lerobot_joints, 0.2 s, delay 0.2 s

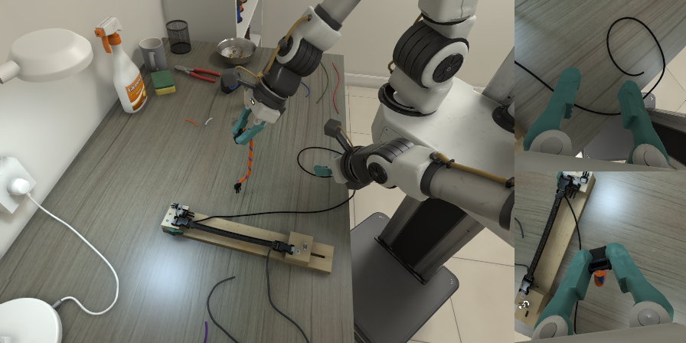R joints 17 6 -7 139 -94 -5 -93, 418 -316 197, 55 -16 -82, -26 -97 1, 12. L joints 20 68 72 123 107 -22 -6, 284 -176 138, -13 -65 -75, -99 15 4, 36. Torso joints 626. Camera 675 82 641, -39 -51 -77, -81 59 2
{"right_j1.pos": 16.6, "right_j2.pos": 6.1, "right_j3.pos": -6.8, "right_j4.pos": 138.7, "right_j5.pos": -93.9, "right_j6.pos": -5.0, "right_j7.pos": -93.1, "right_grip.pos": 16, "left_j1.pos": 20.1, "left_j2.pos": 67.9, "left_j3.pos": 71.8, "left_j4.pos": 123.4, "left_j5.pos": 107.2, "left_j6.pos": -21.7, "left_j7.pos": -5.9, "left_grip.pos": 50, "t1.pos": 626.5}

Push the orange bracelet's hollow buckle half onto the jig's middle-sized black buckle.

{"right_j1.pos": -19.5, "right_j2.pos": 12.6, "right_j3.pos": -35.0, "right_j4.pos": 135.4, "right_j5.pos": -48.3, "right_j6.pos": -2.2, "right_j7.pos": -122.7, "right_grip.pos": 0, "left_j1.pos": 26.5, "left_j2.pos": 63.4, "left_j3.pos": 72.6, "left_j4.pos": 129.2, "left_j5.pos": 107.0, "left_j6.pos": -21.8, "left_j7.pos": -3.5, "left_grip.pos": 50, "t1.pos": 627.1}
